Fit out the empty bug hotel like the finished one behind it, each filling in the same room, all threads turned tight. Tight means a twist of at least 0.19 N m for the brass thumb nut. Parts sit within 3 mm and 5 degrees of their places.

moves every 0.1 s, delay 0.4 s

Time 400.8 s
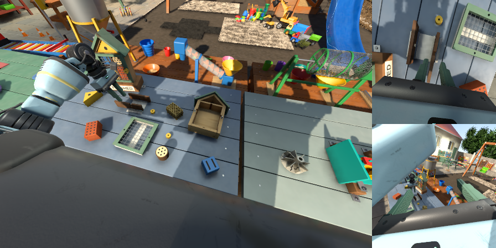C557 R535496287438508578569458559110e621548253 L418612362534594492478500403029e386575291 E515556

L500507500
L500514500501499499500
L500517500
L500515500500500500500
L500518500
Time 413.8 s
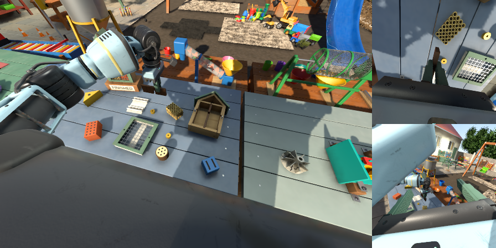C557 R535496287438508578569458559110e621548253 L468602365500600501475501403008e413556312 E515556

L557500480500502500500
L557500480
L557500480500502500500
L554502481
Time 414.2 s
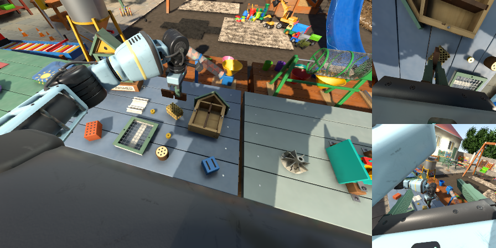C557 R535496287438508578569458559110e621548253 L490602357500600500472501404008e429557314 E515556

L548504483501502499500
L531510489
L515514495
L505512498
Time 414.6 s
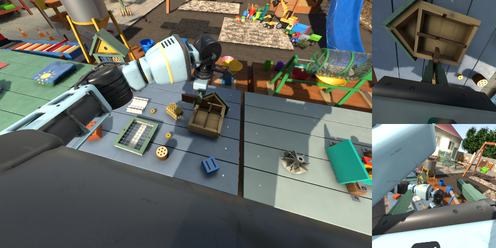C557 R535496287438508578569458559110e621548253 L518603348500600500470500405008e449556313 E515556

L501506499
hold
hold
hold
